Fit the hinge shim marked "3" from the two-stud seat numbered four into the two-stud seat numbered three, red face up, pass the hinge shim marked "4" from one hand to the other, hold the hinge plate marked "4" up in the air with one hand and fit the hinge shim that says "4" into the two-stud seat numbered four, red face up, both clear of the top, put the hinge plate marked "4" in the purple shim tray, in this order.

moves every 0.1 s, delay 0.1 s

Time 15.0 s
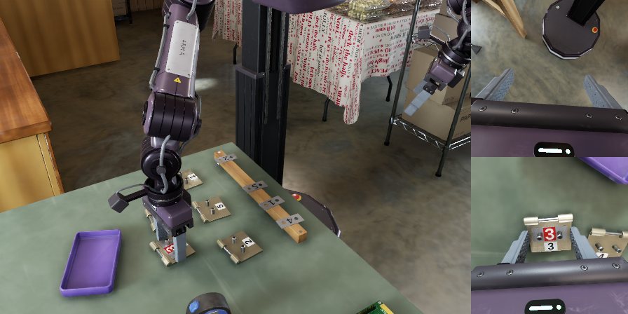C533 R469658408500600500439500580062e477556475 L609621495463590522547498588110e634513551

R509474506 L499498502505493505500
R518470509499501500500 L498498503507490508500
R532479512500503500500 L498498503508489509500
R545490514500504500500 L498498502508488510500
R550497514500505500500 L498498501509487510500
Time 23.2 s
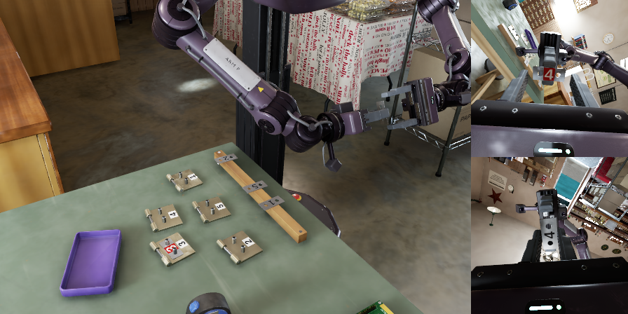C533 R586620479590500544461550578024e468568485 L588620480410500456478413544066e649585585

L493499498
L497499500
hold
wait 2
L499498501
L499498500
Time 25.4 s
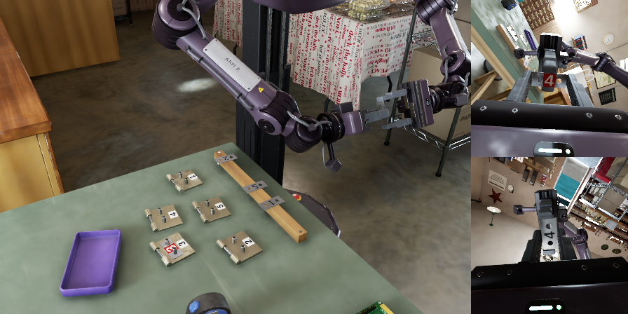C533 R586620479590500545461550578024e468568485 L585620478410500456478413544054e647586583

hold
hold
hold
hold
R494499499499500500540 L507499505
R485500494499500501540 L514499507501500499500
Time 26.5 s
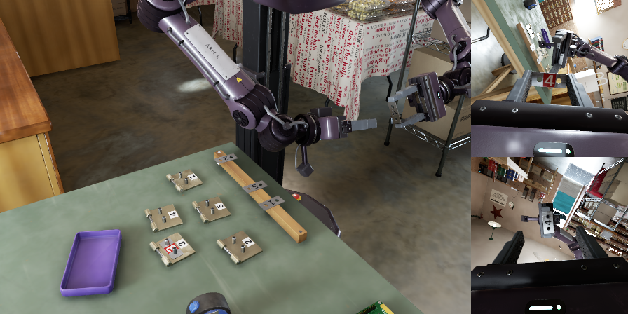C533 R570623469590517540457548577083e461559486 L594621480415518451464412531054e653583589

R474510478494504517500 L508503497511493487500
R474510478494504517500 L508503497511493487500
R473510478493505517500 L507503498511493488500
R473509478493505518500 L507503499511493488500
R473509479494505518500 L507502499511493487500
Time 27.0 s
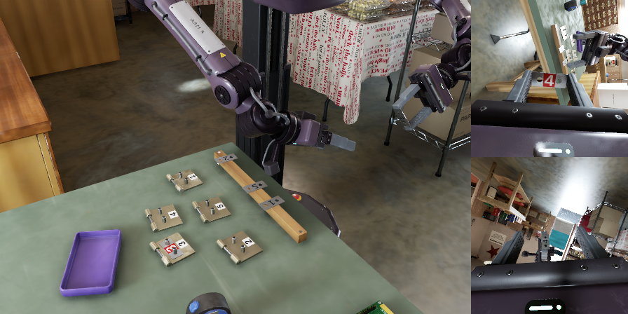C533 R555629455582550528449542576083e456549488 L598623478430548447441420506054e657578589

R472509481494505517500 L507502498512493487500
R471509482493505517500 L508502498512493487500
R471508483493505517500 L508502499511493488500
R471508485494505517500 L508502500511493488500
R471508487494505518500 L508502500511493487500
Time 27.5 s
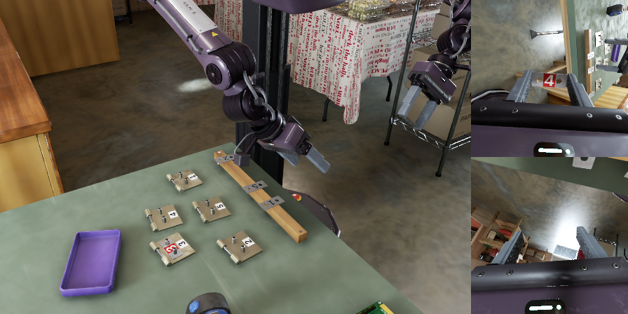C533 R539634444563576513445533576083e454544490 L602625476452574452424438481054e657571582

R471507488493504518500 L508501499511493487500
R470507489493504517500 L509501500511493487500
R470507491494505517500 L509501500512493487500
R470506492494505517500 L508501500512493488500
R469506493493505517500 L507500501511494488500e482480469
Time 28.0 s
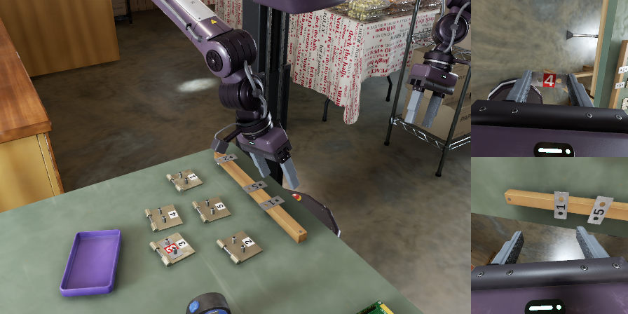C533 R522639437535594498442523578083e453542490 L607626475478591466416465459054e653563568

R469505495493505517500 L507500501510494488500e481474469
R469505496494505517500 L507500501510494489500e480476473
R469505497494505518500 L506499502507496492500e482482478
R469504498493505518500 L504499502504497495500e487487485
R469503500493505517500 L503499502502498497500
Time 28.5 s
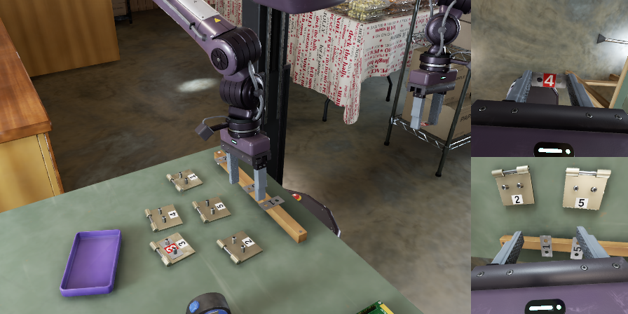C533 R505642434502599484443514581083e453542490 L610626475499598481416489446054e644552554

R468503501494505517500 L501499502
R468503501494505517500
R468503500493505518500
R468503500493505518500
R468503501494505517500
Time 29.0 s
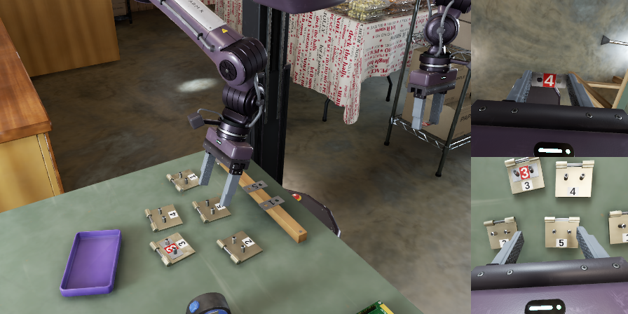C533 R487645433468591474448506585083e454544489 L611626475501598482417491445054e643550553

R469502502494505517500e512511491
R469501502494505517500e514511490
R470502501494505517500 L500499502
R474504501494504515500
R482507502496503510500
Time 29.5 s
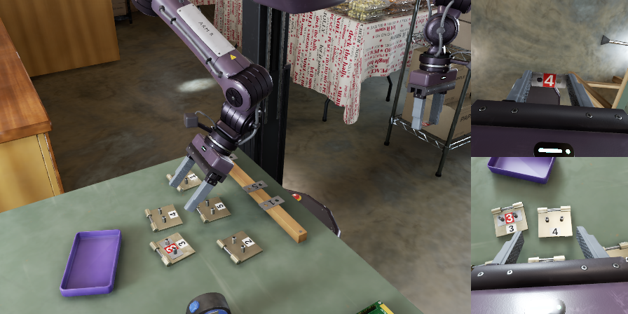C533 R470647433439573469455501589083e460550485 L611626475501598482417491445054e643550553

R490510502498502506500
R496507501
hold
hold
hold
R501503502
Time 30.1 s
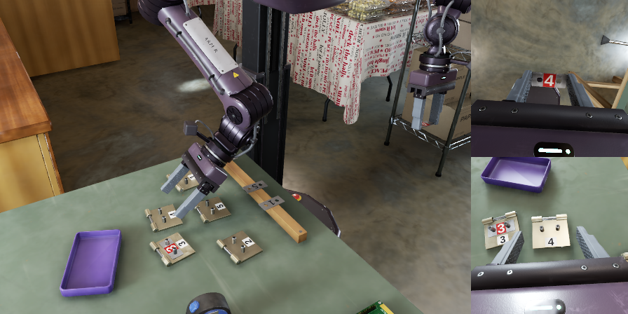C533 R466650433433567468457500590083e463554483 L611626475501598482417491445054e643550553

R501509502
R500513502500499500500
R500514501
R500511501
R500507502
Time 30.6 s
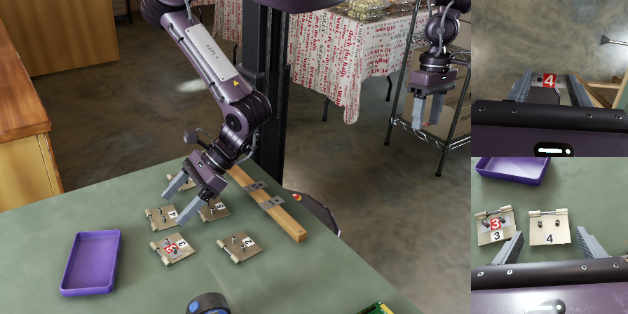C533 R466656433433567468457500590083e465557483 L611626475501598482417491445054e643550552

hold
hold
R500500501
hold
R500500501500500500474
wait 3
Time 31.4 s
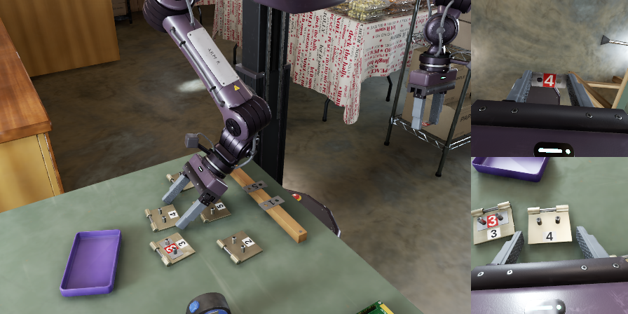C533 R466658433433567468456500590083e466558482 L611626475501598482417491445054e643550552

hold
hold
hold
hold
R499494503
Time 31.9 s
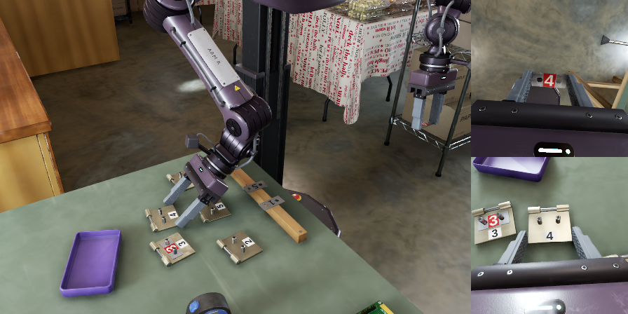C533 R466658433433567468457500590069e466558482 L611626475501598482417491445054e643550552

R500485503
R505472500499498500500
R512466500499495501500
R523474498499490502500
R535486496498485502500
